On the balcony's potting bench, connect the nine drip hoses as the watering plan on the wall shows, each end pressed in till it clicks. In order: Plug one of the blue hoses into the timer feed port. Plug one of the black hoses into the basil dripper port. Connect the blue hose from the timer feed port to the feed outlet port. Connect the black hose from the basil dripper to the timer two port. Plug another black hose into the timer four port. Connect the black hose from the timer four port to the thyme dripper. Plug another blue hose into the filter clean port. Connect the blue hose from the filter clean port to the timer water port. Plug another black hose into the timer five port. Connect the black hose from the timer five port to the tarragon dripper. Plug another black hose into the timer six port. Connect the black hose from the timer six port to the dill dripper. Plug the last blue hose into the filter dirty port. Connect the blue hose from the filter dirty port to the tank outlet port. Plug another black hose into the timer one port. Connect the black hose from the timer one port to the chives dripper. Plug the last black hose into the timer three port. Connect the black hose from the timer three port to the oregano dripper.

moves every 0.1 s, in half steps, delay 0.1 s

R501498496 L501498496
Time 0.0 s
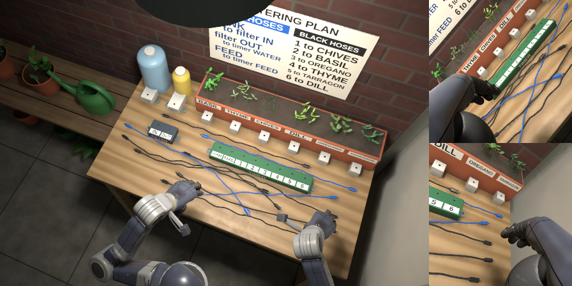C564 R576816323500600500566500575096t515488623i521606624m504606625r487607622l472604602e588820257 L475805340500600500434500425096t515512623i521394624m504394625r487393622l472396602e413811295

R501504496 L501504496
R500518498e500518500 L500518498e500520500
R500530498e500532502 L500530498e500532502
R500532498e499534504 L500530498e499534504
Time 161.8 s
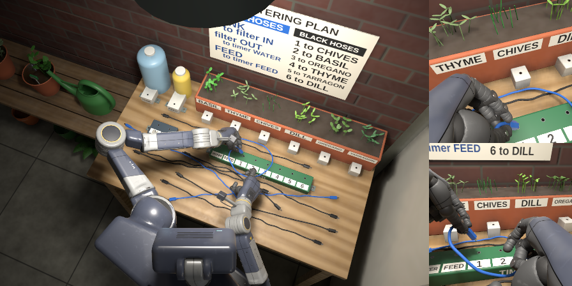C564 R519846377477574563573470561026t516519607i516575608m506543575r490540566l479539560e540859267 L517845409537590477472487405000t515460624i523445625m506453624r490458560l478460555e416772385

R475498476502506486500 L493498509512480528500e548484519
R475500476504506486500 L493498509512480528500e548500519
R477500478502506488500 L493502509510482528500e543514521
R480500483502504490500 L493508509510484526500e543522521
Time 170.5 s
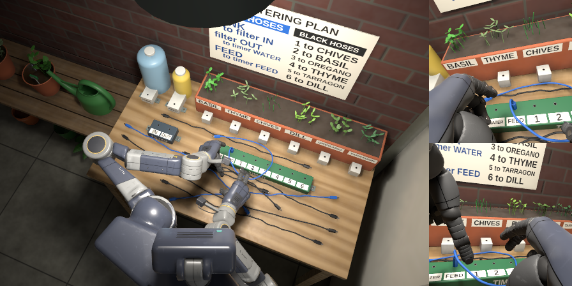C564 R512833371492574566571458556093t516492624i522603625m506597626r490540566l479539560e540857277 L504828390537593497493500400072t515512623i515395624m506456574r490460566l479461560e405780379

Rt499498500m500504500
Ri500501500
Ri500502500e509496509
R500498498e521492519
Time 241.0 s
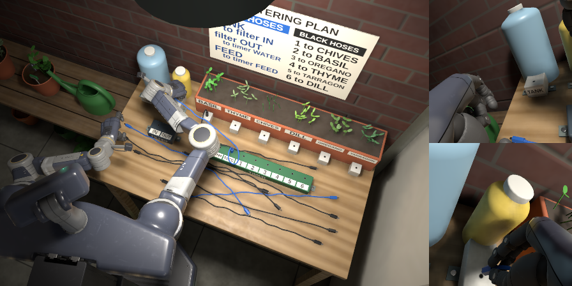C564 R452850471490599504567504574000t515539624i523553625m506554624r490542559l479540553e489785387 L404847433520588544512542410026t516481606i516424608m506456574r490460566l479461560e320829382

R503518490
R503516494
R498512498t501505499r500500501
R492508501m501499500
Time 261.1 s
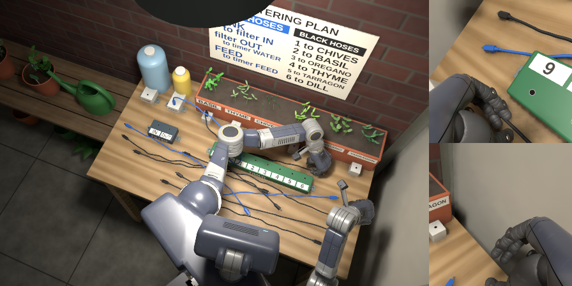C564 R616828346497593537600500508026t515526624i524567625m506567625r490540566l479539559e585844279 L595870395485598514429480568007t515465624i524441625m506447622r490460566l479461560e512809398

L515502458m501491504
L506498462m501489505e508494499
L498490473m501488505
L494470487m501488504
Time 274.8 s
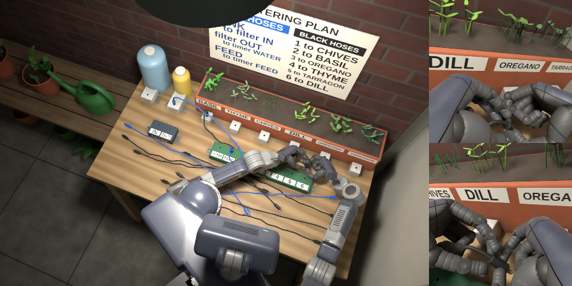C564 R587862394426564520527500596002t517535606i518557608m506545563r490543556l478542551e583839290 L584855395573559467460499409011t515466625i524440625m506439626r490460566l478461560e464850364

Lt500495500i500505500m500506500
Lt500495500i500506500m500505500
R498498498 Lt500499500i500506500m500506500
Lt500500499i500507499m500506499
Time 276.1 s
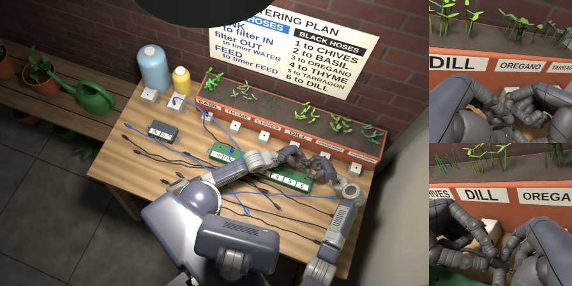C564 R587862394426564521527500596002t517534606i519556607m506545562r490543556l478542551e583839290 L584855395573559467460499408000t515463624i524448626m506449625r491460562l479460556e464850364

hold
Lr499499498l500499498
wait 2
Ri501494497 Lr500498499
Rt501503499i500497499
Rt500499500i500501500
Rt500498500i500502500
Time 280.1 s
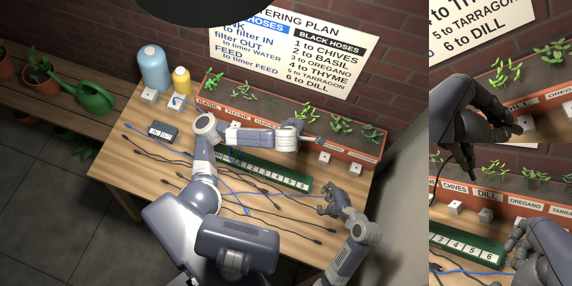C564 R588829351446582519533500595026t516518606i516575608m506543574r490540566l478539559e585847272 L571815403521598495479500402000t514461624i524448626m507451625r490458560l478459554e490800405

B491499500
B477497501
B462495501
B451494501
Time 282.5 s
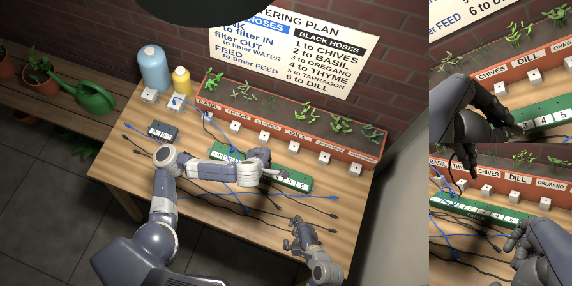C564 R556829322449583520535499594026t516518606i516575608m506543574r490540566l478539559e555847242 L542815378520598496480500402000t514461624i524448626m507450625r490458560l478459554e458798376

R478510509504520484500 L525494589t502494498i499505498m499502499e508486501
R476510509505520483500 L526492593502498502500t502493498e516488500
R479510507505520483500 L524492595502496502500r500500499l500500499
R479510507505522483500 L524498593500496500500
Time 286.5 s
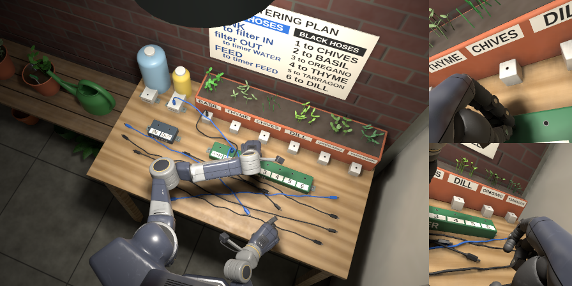C564 R541847331517587546571457555026t516518606i516575608m506543574r490540566l478539559e531858231 L537856402511599497496498400000t516460624i524452625m506455622r491459561l479460556e453816371

L498534498
L498530498
hold
hold
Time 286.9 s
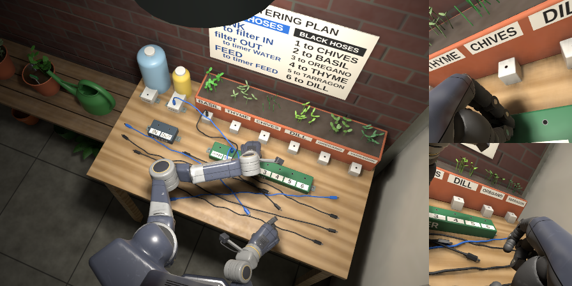C564 R541847331517587546571457555026t516518606i516575608m506543574r490540566l478539559e531858231 L537857402511599498496498400000t516460624i524454624m506456621r490459561l478460555e452817370

L498516498
L498504498
L500496498
L500490498
hold
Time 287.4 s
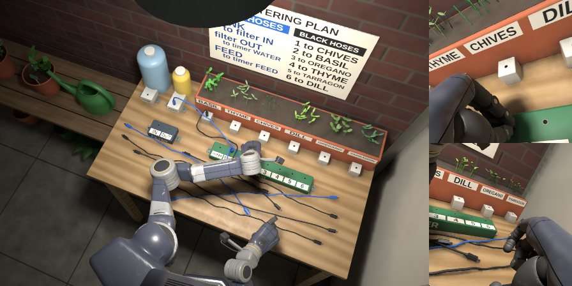C564 R541847332517587546572457555026t516518606i516575608m506543574r490540566l478539559e531859231 L537857402510599497496497400000t516460624i524452625m506455623r490459561l478460555e453816370

hold
hold
hold
Rt500504500i500496500
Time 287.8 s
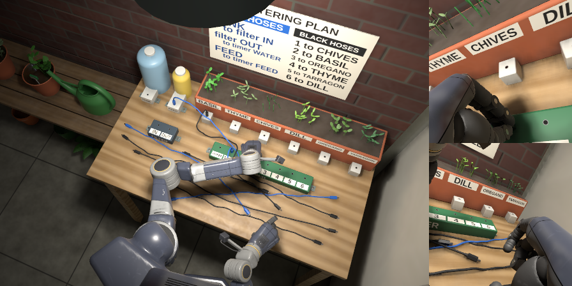C564 R541847332517587546571457555026t516518606i516575608m506543574r490540566l478539559e531859231 L537856402510599496496497400000t516460624i524451625m506453624r490459561l478460555e453816370

Rt501505500i501495500 Lt499501500i500498500m500495501r500500501l501501501
Lt499508500i501489501m500487501r500501503l501501503
Ri500498500 Lt499513501i500484501m501482502r500501505l501501504
Rt500497500 Li500483500m500483501r500501504l500501503
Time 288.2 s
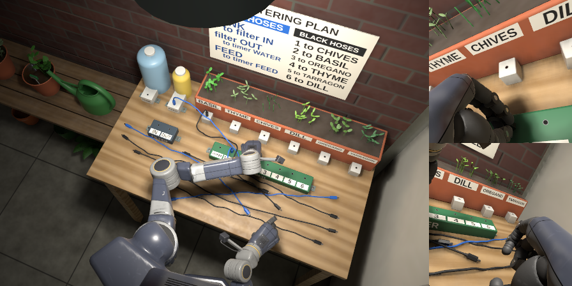C564 R541847332517587546571457555019t517523606i517570608m506543574r490540566l478539559e531859231 L537856402510599496496497400003t515464624i525446626m506446624r490459563l479461557e453816370

Rt499500499i500497499m500500499r500500499l501500499 L500500498t500507500i499488499m500486501r500500503l500500502
Rt499499500i500499500m500501500r500500501l501500500 L500502498i499496500m500490501r500500502
Rt500504499i500497499m500500499r500500499l501500499 Li499500500m500499500
Rt501501500i500502500m500500501r500500501l500500501 Li500502500m500503500
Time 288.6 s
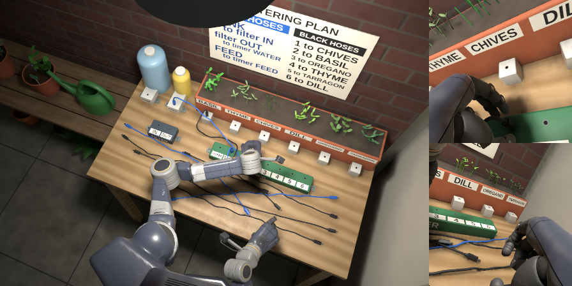C564 R541847332517587546572457555019t516522606i517568607m506544574r490540566l479539559e531859231 L537856402510599496496497400027t515473624i524432626m506429625r490460566l478461560e453816370

hold
hold
hold
R500494498 L500494498r501500501
R500470498 L499474496
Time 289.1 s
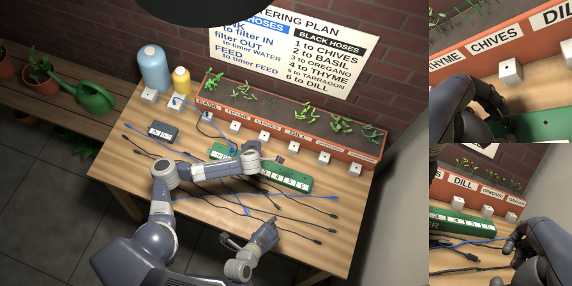C564 R541847332517587546571457555019t517523606i517570607m506543574r490540566l479539560e531859231 L537856402510599496496497400025t515473624i524433625m506433625r490460566l478461560e453816370

R498444498 L497450491e502474510
R499438496 L493432483r500500499e500466514
R499446496 L488424470500500498500r499500499e496470512
R501466496 L479426450502502490500
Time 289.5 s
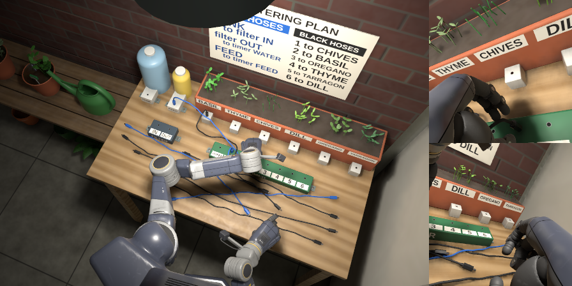C564 R541837332517587546571457555019t517523606i517570607m506543574r490540567l479539560e534856238 L537847401510599497496497400025t515473624i524433625m506433625r491460567l479461560e453811372

L471434437501502482500
L466450430500502474500
R498500498 L466462430501504470500e446530482
L470472443500504474500
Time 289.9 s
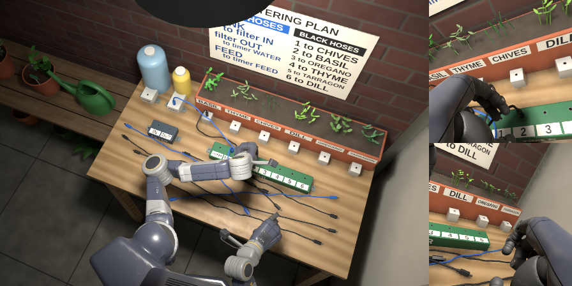C564 R541833332517587546571457555019t517523606i517570607m506543574r490540567l479539560e536855242 L532833388523597498495499400025t515473624i524433625m506433625r490460566l479461560e446812371

L480478459501502482500
L491488476500500490500
hold
L501500496
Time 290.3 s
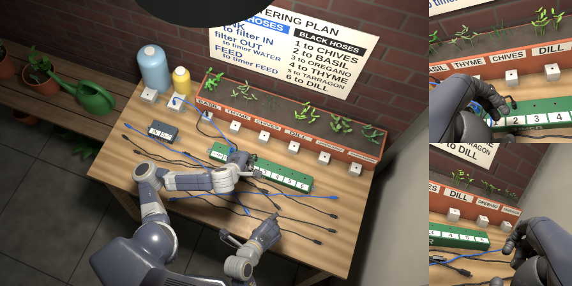C564 R541833332517587546571457555019t517523606i517570607m506543574r490540567l479539560e536855242 L528828379538593498493501400025t515473624i524433625m506433625r490460566l479461560e439817368

hold
hold
B503507505
B508518513
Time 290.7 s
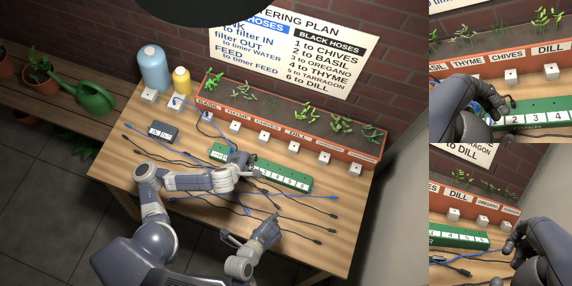C564 R541833332517587546571457555019t517523606i517570607m506543574r490540567l479539560e536855242 L527828379538593497493500400025t515473624i524433625m506433625r490460566l479461560e438817368

B513531522
B517542529
R493502509498500500500 B520550534
R493500503 B522554537
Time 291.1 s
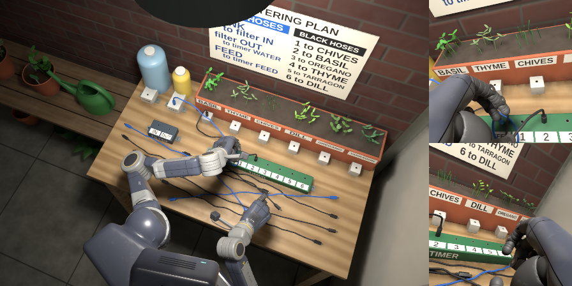C564 R530833352513587547567457561019t517523606i517570607m506543574r490540567l479539560e533855259 L514828399537593500501500400025t515473624i524433625m506433625r490460566l479461560e427817379

B522555538
B521554537
B519548534
B516540529
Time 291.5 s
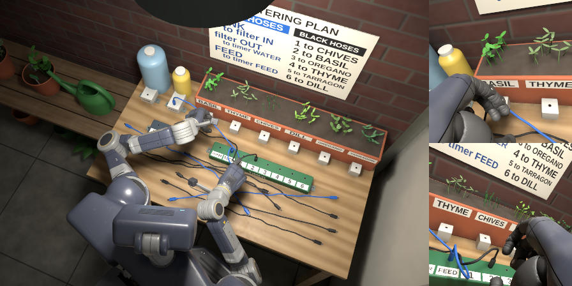C564 R509833384508588548560458568019t517523606i517570607m506543574r490540567l479539560e523855291 L487828428538593504512500401025t515473624i524433625m506433625r490460566l479461560e405817398

B512530522
B508518513
hold
hold
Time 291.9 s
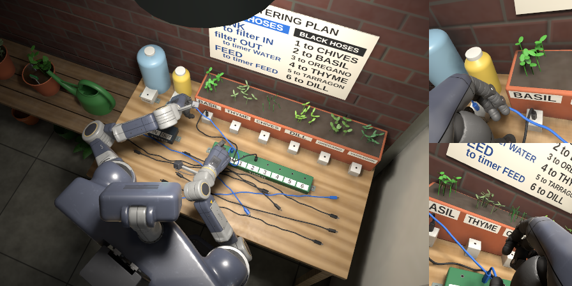C564 R497833398505588548556458572019t517523606i517570607m506543574r490540567l479539560e516855308 L473828441537592506518500402025t515473624i524433625m506433625r490460566l479461560e390817407

hold
hold
L495502505500500500500
L495502503
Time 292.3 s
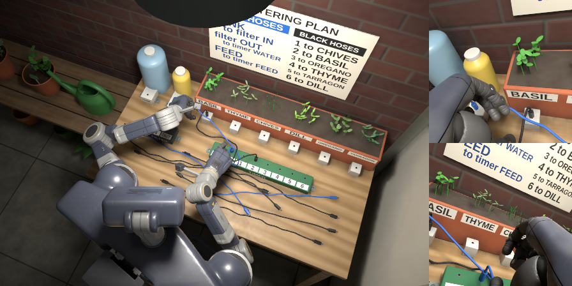C564 R499833396505587548556458571019t517523606i517570607m506543574r490540567l479539560e516855308 L475828439537593507518500402025t515473624i524433625m506433625r490460566l479461560e391817407

hold
hold
R529498480498498500500t500501500i500499500 L522498475501502496500t500502500i500498500m500499500
R556498464494496499500t500505500i500496500 L543502456500506490500
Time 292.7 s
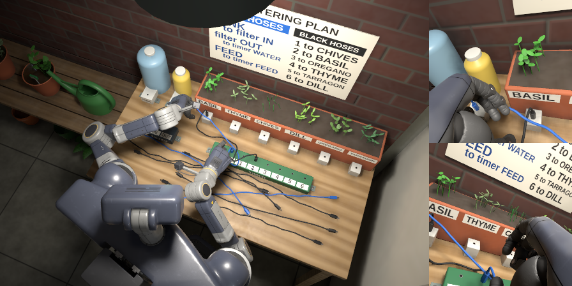C564 R499833397505588548555458572019t517523606i517570607m506543574r490540567l479539560e516855309 L474828439537592507518500402025t515473624i524433625m506433625r490460566l479461560e390817407

R576498453490494500500 L557504442498508486500i500499500e534518505
R585498448488492500500i500496500 L565504433498508484500m500499500e537518508
R589498447488492498500t500498500i500499500r500500499 L567502431499508482500e545520507
R589498447488494498500t500501499i500498499m500500498r500500498l500500499 L567504431499510482500e548522503
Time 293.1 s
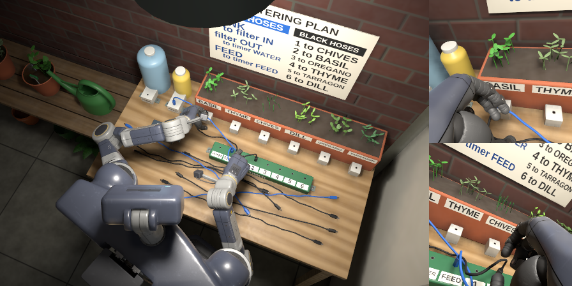C564 R519833385503592540551464578012t517528606i517566607m506543574r490540566l479539560e517858298 L490829425550587503511497401028t515475624i524432625m506432625r490460566l479461560e400822409

R587496449490494500500t500499500i500500501m499500500r500500499l501500500 L567504431498510484500e552520504
R587498449490492500500t500501500i500497500m500500499l500500499 L567504431498510484500e556518503
R589498447488492498500t500501501i500500501m500500501r500500501l500500501 L567504431498510484500e557518499
R589496447488492498500t500502500i500498499l500501500 L567504431499510482500e557516495
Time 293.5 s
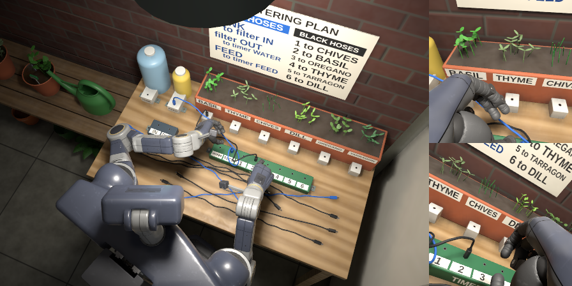C564 R539833374501595532546471584011t517528606i518564608m506543573r490540565l478539559e520858295 L506830410560580498502496400028t515475624i524432625m506431625r490460566l479461560e413826410

R587498447488492500500t500501500i500501500l500500501 L567504431499508482500e557516495
R587500449488494500500 L565504431497508481500e558516491
R587498449488494498500 L565506431496510483500e556516488
R585498448488492498500 L567506433498510484500e557514486
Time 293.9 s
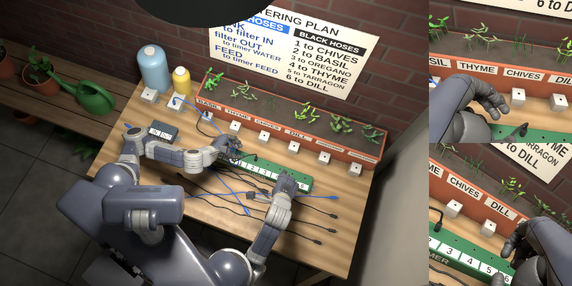C564 R556833364500597525542478588010t517529606i518565607m506543574r490540566l478539560e526856295 L520831397569572493496494400028t515475624i524432625m506431625r490460566l479461560e423828409

R585498448488492498500 L567504433499510482500e555512484
R587498449488494500500 L567504433499510482500e556512480
R587500449488494500500 L565504433499508482500e556510478
R587504449488492498500 L565506433499508482500e554508476
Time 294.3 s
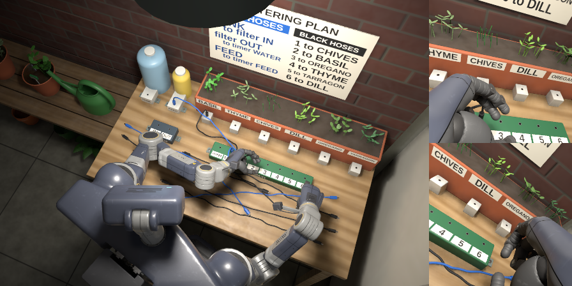C564 R576833353499599516537486592011t517529606i518565608m506543574r490540566l478539560e537852296 L536832382577562487488494401028t515475624i524432625m506431625r490460566l479461560e436831405

R584514450488492498500 L565506433498510484500e553508474
R580524452490494498500 L565506433498510484500e551506471
R574540455490496498500 L565510435499510482500e547506471
R567554458490494498500 L565516435497510481500e543506468
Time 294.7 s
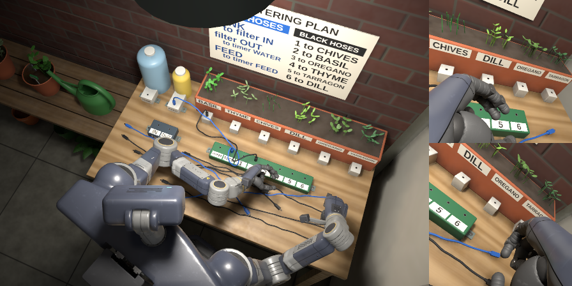C564 R595837342499600508532493595011t517529606i518565608m506543574r490540566l478539560e546848293 L551833367583552481480496402028t515475624i524432625m506431625r490460566l479461560e448833399

R558568464492494499500 L562524437496508483500e542508466
R549574471494496497500 L560532438498508484500e538508463
R536580479494498497500 L558540440498508484500
R522582485 L555544446498508484500e520528446
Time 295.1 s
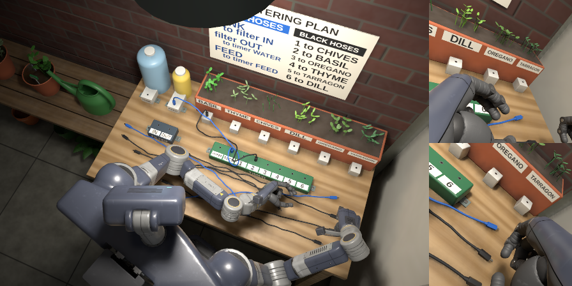C564 R608853334499600502528498596011t517529606i518565608m506543574r490540566l478539560e547848289 L566839353588540475473497404028t515475624i524432625m506431625r490460566l479461560e458834392

R509572491498500500500 L543540458498506488500e508534445
R501554496 L529530470499504492500e503526456
R498528500 L512516486e502514476
L501504496
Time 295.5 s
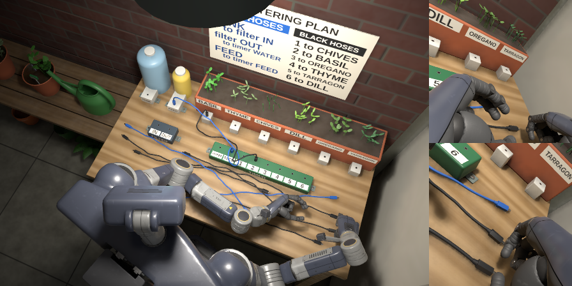C564 R610868332499600500528500596011t517529606i518565608m506543574r490540566l478539560e542851287 L576847344589533470469499405028t515475624i524432625m506431625r490460566l479461560e461840381

hold
hold
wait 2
R494498501 L495498503
hold
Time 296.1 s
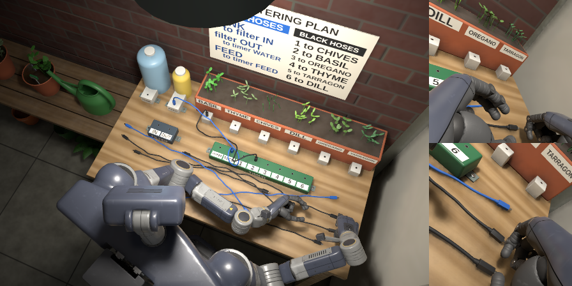C564 R611868333499600500528500596011t517529606i518565608m506543574r490540566l478539560e541851287 L576847344590533471469499405028t515475624i524432625m506431625r490460566l479461560e461841380

hold
hold
R498510500500498498500 L498498500500500498500
R496522501498498498500
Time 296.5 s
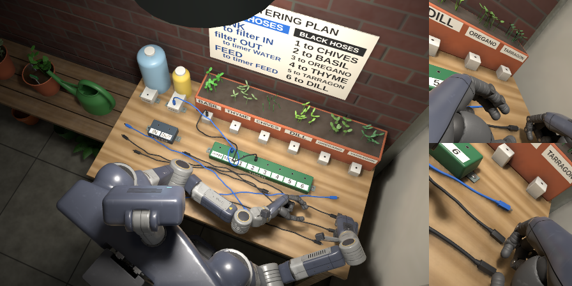C564 R610868333499600500528500596011t517529606i518565608m506543574r490540566l478539560e541851287 L576847344590533471469499405028t515475624i524432625m506431625r490460566l479461560e461841380

R496524501
R496522501
R498520500
R498518500
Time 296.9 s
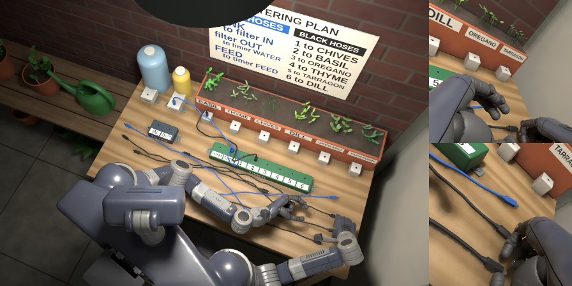C564 R610874333500600500527500596011t517529606i518565608m506543574r490540566l478539560e539853287 L576847344590533471469499405028t515475624i524432625m506431625r490460566l479461560e461841380

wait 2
R496500499i500500501
hold
Rt500504500i500497501
Rt500505500i500496500
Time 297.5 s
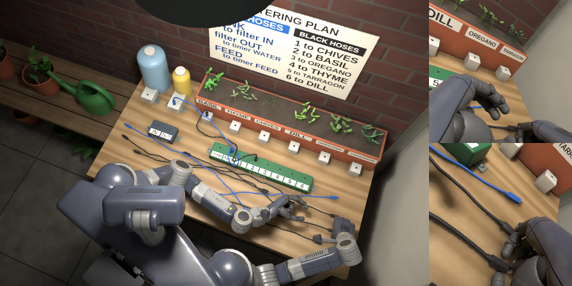C564 R610876333500600500527500596010t517529606i518565607m506543574r490540566l478539560e538853287 L576847344590533471469499405028t515475624i524432625m506431625r490460566l479461560e461841380

Ri500495500
Ri500495500
hold
Rt500499500i500500501
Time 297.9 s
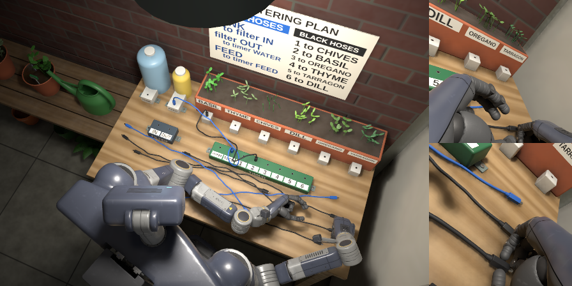C564 R610876333500600500527500596003t517534606i518560607m506543574r490540566l478539560e538853287 L576847344590533471469499405028t515475624i524432625m506431625r490460566l479461560e461841380

Rt500499499i500499499m500500499r500500499l501500499
Rt501501499i501498499m500500497r500500497l501500497
hold
Rt500503499i500497499m500500497r500500497l501500497
Ri500497499m500500497r500500497l501500497
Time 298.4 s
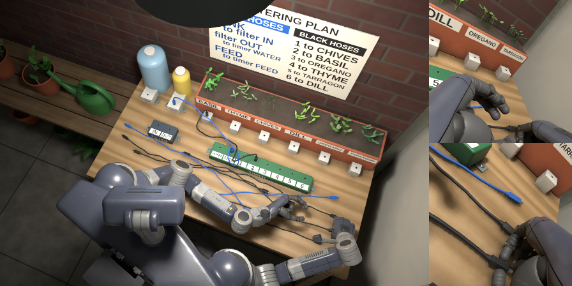C564 R610876333500600500527500596003t518533606i519559607m506543572r490540564l479539558e538853287 L576847344590533471469499405028t515475624i524432625m506431625r490460566l479461560e461841380

Rm500500497r500500497
Rm500500497r500500497l500500498
R498496500t501503499i501496499m500500497l500501498 L498500500
R496482499502500502500t501505498i501494498m500500497r500501498 L504502499
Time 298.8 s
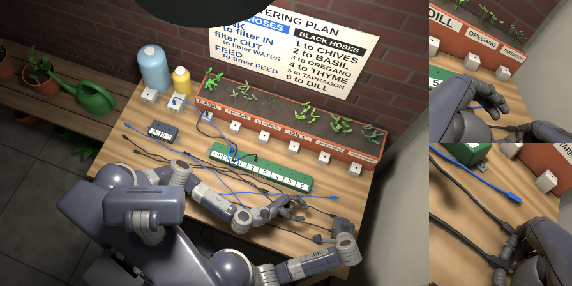C564 R610876333500600500527500596002t517534605i518559606m506543568r490540560l479539555e538853287 L576846344590533471469499405028t515475624i524432625m506431625r490460566l479461560e461841380

R493466503503500509500m500500497r500501498l500501498 L509504495
R485460506505500517500t501507497i501494498 L511502494
R478464509508500526500m500501498r499501498 L513504496e508502489
R476470509510500530500l500501499 L513504496e504506484
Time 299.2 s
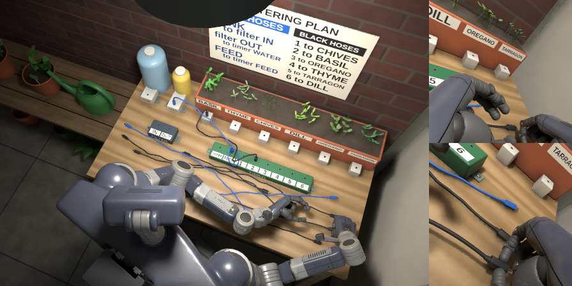C564 R608870334493600502527500596002t518534606i519557607m506544565r490540558l479540552e541851288 L578847344590533471469499405028t515475624i524432625m506431625r490460566l479461560e463840379

R476476509510500530500i501494497r500501499 L511504496e504504484
R476482509508500528500 L511504496
R476488509508500528500m500501499r500502499l500501499 L511504496
R476492509508500528500 L511502496
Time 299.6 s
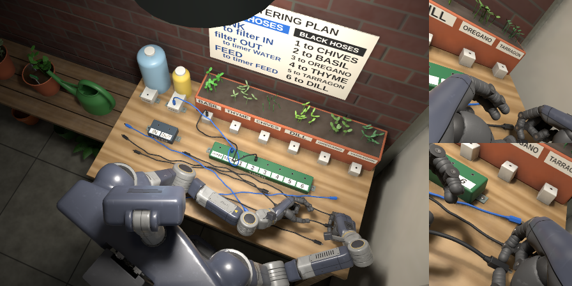C564 R603865336471595508527500596002t518535606i519557607m506545563r490541557l478541551e546848289 L581849343590533471469499405028t515475624i524432625m506431625r490460566l479461560e464841376

R479492507508500526500 L513504496
R479492507508500526500 L513504496
R478492509508500526500 L511502494498502498500e506500487
R481494507507502523500 L511504496e504504484
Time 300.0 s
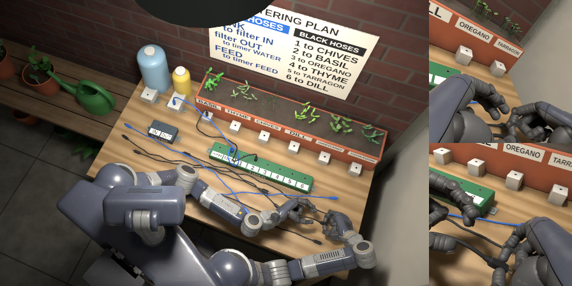C564 R597863338452587514527500596002t518535606i519557607m506545562r490543556l478542551e548847290 L585850342590533471469499405028t515475624i524432625m506431625r490460566l479461560e467840374

R485494506504502517500 L509504495500500500500e506502485
R490496502503500509500 L504500499e505500491
Le503500496
hold
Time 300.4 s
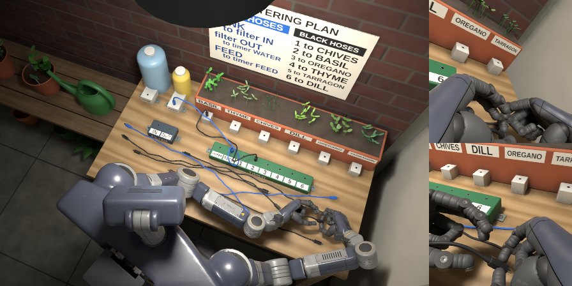C564 R594862339441579517528500596002t518535606i519557607m506545562r490543556l478542551e548847291 L587851341590532470469499405028t515475624i524432625m506431625r490460566l479461560e468840371

R498498500
hold
hold
hold
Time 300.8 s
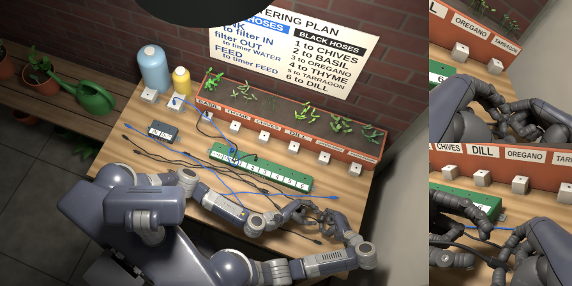C564 R594862339441579517528500596002t518535606i519557607m506545562r490543556l478542551e548847291 L587851341590532470469499405028t515475624i524432625m506431625r490460566l479461560e467840371

hold
L501506496503498505500t500496500i500504500m500504500
L503514494505496507500i500502500m500502500r500500499
L505516495507496509500t500498500i500503500m500502500r500500499
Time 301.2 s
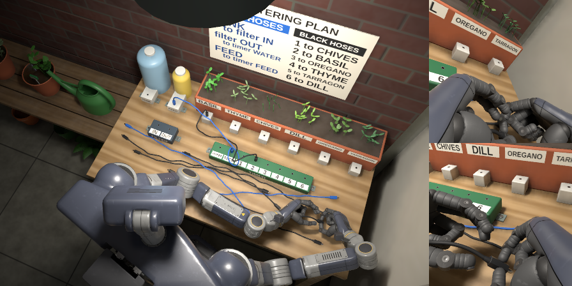C564 R594862339441579517528500596002t518535606i519557607m506545562r490543556l478542551e548847291 L588852341589534471470500405025t515473624i524434625m506433625r490460566l479461560e469840370

L505516495507496509500t500497500m500501500
L505516495507496509500t500493498i499504499m500504499r500500498l500500498
L503514494507496509500t500498500i500501500m500501500r500500501l501500500
L500508498t500502500i500499500r500500501
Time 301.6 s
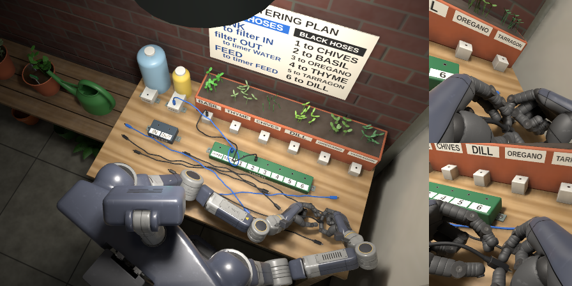C564 R594862339441579517528500596002t518535606i519557607m506545562r490543556l478542551e548847291 L589856340588541475472502404019t515469624i524436625m506435625r490460565l479461559e472838368

Lt500504501l500500501
hold
hold
L498496500
hold
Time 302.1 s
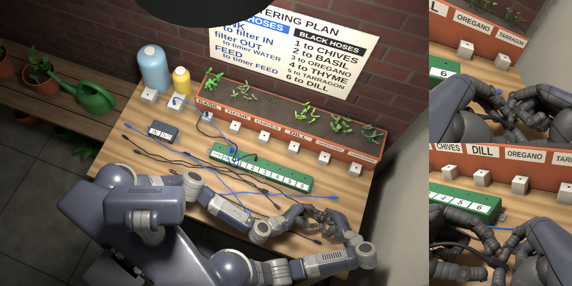C564 R594862339441579517528500596002t518535606i519557607m506545562r490543556l478542551e548847291 L589857340587543477473503404021t515471624i524435625m506435625r490460566l478461560e473838367

hold
hold
L498498500t500495500i500504500m500504500
hold
Li500504500m500505500
